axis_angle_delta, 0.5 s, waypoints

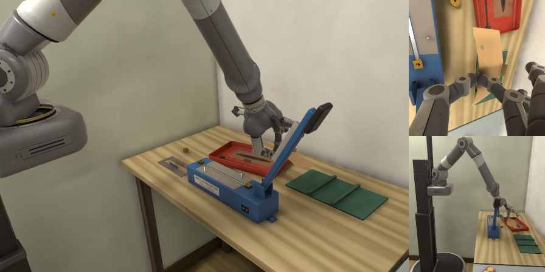R 635 -258 163, 42 -4 -90, 90 -8 43, 0, tips 0 -11 176, 30 97 175, 0 9 178, -30 95 176. Base. Camera -112 -789 593, 61 69 -38, 72 -68 -8

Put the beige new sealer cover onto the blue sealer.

position: -8.0 9.0 0.0; rotation: 0.05 -1.00 0.08 3.6; gripper: 0.0; thumb: 0.0 0.9 -0.5; index: 0.0 -0.2 0.1; middle: 0.0 -1.5 -0.7; ring: 0.0 0.0 0.0
base: 0.0 0.0 0.0
